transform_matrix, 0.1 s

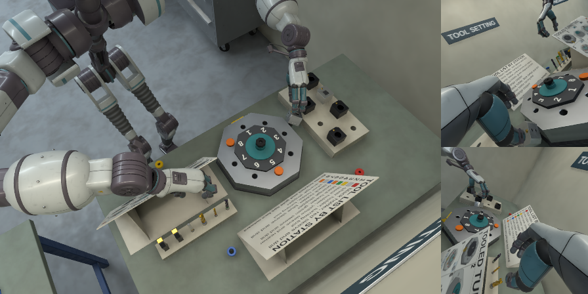R 716 -157 291, 1 0 -100, 64 77 1, 46, tips 21 25 153, 34 91 155, 9 91 155. L 688 385 147, 32 -29 -90, -71 57 -43, 61, tips 22 -17 154, 34 -98 155, 9 -99 155. Base. Camera 1031 -276 1164, -37 28 -89, 71 70 -7
right matrix: -0.766 0.643 0.008 0.716 0.643 0.766 0.003 -0.157 -0.004 0.007 -1.000 0.291; gripper: 0.046; thumb: 0.021 0.025 0.153; index: 0.034 0.091 0.155; middle: 0.009 0.091 0.155
left matrix: -0.633 -0.706 0.318 0.688 -0.774 0.565 -0.285 0.385 0.021 -0.427 -0.904 0.147; gripper: 0.061; thumb: 0.022 -0.017 0.154; index: 0.034 -0.098 0.155; middle: 0.009 -0.099 0.155
base: 0.000 0.000 0.000

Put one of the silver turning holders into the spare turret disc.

right matrix: -0.766 0.643 0.007 0.716 0.643 0.766 0.002 -0.157 -0.004 0.006 -1.000 0.291; thumb: 0.021 0.024 0.153; index: 0.034 0.092 0.155
left matrix: -0.707 -0.623 0.335 0.682 -0.707 0.637 -0.308 0.393 -0.022 -0.455 -0.890 0.137; thumb: 0.021 -0.017 0.153; middle: 0.009 -0.098 0.155
